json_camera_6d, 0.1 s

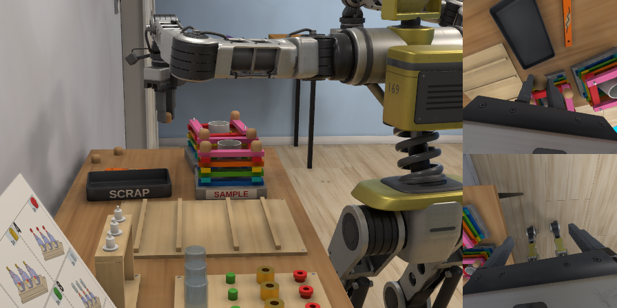R 333 -232 1768, -1 96 28, 97 -6 24, 110. L -157 -92 1504, -1 96 28, 47 -24 85, 26. Base. Camera 509, 1 -96 -28
{"right": {"position": [0.333, -0.232, 1.768], "rotation": [-0.249, -0.272, 0.930, 0.969, -0.062, 0.241], "gripper": 0.110}, "left": {"position": [-0.157, -0.092, 1.504], "rotation": [-0.884, -0.140, 0.445, 0.467, -0.240, 0.851], "gripper": 0.026}, "base": [0.000, 0.000, 0.000]}

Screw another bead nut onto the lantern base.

{"right": {"position": [0.333, -0.232, 1.768], "rotation": [-0.249, -0.271, 0.930, 0.969, -0.061, 0.241], "gripper": 0.110}, "left": {"position": [-0.132, -0.111, 1.548], "rotation": [-0.882, -0.142, 0.449, 0.470, -0.242, 0.849], "gripper": 0.000}, "base": [0.000, 0.000, 0.000]}
